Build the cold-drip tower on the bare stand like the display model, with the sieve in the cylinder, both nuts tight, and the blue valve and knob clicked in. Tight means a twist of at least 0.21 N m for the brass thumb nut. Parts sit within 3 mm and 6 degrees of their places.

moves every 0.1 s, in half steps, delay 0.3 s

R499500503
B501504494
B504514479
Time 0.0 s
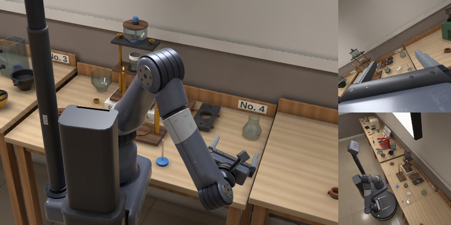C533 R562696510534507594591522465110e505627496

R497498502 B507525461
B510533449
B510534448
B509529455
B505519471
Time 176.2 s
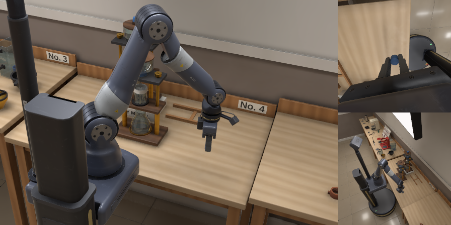C533 R548744574501600500488500401023e498622557

R430404549500476503500
R430406551500474503500
R429406556501472501500
R427408560501470501500
R427410563501468501500
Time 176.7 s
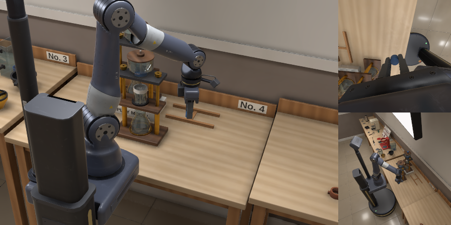C533 R529717587501600499509499400023e470612552

R429414564500466503500
R427416568499464501500
R425422573499464501500
R427426577501464501500
R427432582501464501500
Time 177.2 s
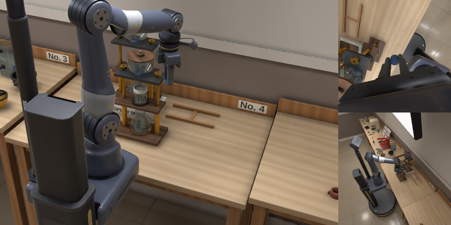C533 R510693603501600499537499407023e455611543

R428440590501464501500
R430454595500466503500
R439472598500470503500
R456494588501478501500
R478512564501488501500
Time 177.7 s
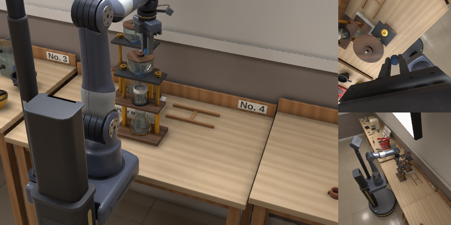C533 R490675625502600499566499424023e457611545

R495518538
R502514517
R503506506
hold
R501500499
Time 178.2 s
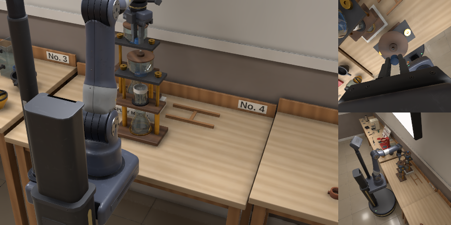C533 R482676642500600499575499434023e460612560

hold
hold
hold
hold
R503500497
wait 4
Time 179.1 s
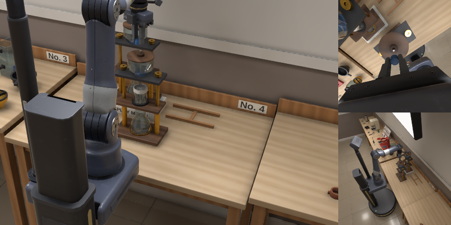C533 R482676642500600500575499434023e460612561

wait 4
R507506504
R512514510
R511528512
R507538507
R504536502
R501526499
R500522497
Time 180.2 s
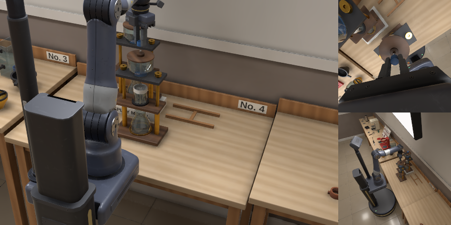C533 R484680644500600500575499434023e461613563

R500522497
R501520499
R501526499
R501530499
hold
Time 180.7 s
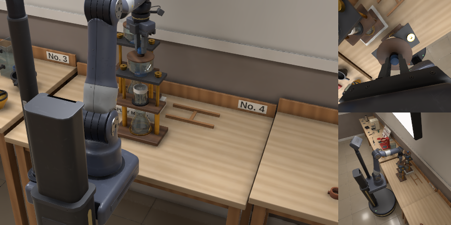C533 R484686644501600500575500434023e462613564

R501530499497500500500
R501526499
R501518499
R501510499
R500500497
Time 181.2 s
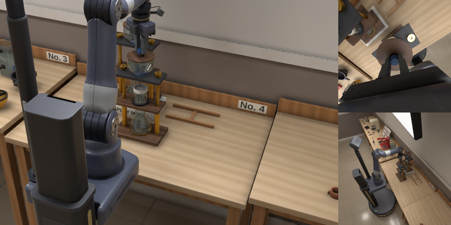C533 R484687644501600501575500434023e462613564

R500490497
R501486499
R501486499
hold
hold
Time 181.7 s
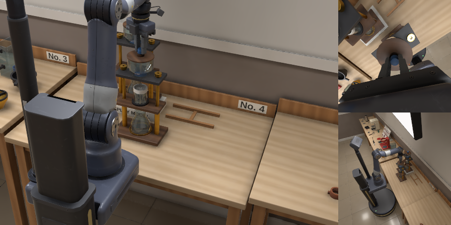C533 R484687644501600500575499434023e462613564

hold
R500504497
R499510499
R499508499
R501504499
R501502499
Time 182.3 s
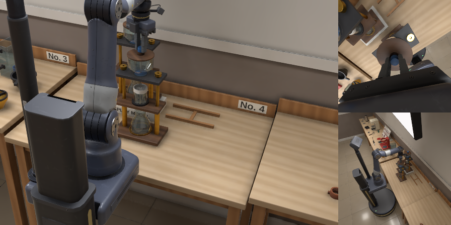C533 R484686644501600500575499434023e462613564

R501502499500500500513
hold
hold
hold
R499496499
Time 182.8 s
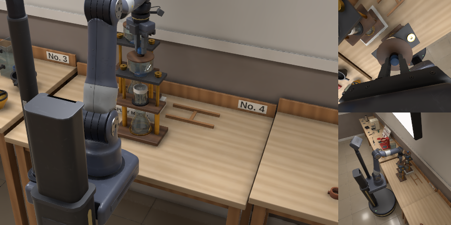C533 R484687645501600500575499434028e462613564

R499484499
R502468496
R498450483509500492500
R494440464518500484500
R488452443529500475500
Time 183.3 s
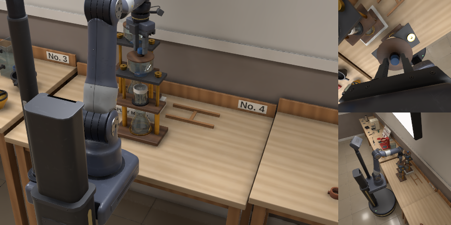C533 R484686645501600500575499434036e462613564

R487474427535500470540
R483486417538500467540
R483490417536500469538
R485496432523500478500
R490498452512500489500
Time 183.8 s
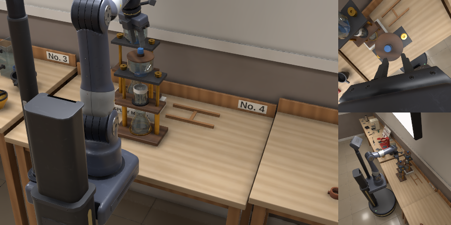C533 R482674634518597519575499434042e455611540

R495500474
R499500487
hold
hold
R500500500
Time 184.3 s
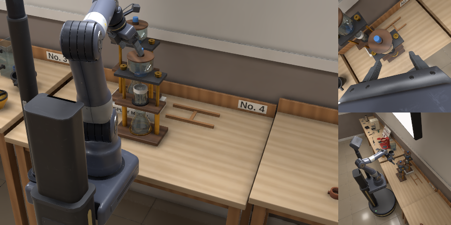C533 R478673618534586538575499434080e454617512

hold
hold
hold
hold
hold
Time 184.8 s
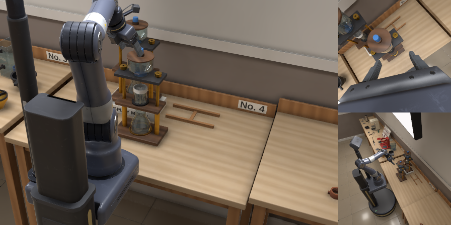C533 R478673617534587537575499434080e454617511

hold
hold
hold
hold
hold
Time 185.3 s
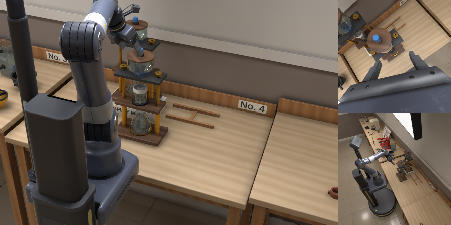C533 R478673617534587537575499434080e454617511

done
